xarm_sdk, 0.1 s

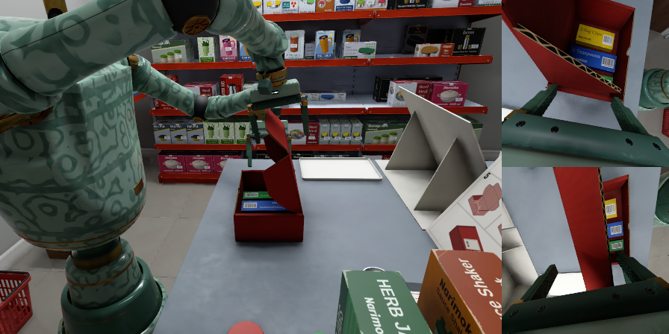R 512 26 1064, 16 -1 -99, -99 5 -16, 108. L 488 127 944, -3 -51 -86, -100 6 0, 100. Base. Camera 428 -683 1301, 1 91 -41, 100 -2 -3
right.set_servo_cartesian([511.8, 26.1, 1064.4, -170.7, 0.0, -92.7])
right.set_gripper_position(833)
left.set_servo_cartesian([487.8, 127.5, 944.3, -180.0, -30.4, -93.7])
left.set_gripper_position(773)
base.move(0.0, 0.0, 0.0)

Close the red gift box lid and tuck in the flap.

right.set_servo_cartesian([511.8, 25.9, 1064.4, -170.7, 0.0, -92.8])
left.set_servo_cartesian([486.9, 124.8, 934.4, -180.0, -30.4, -93.7])
base.move(-0.1, -0.1, 0.0)
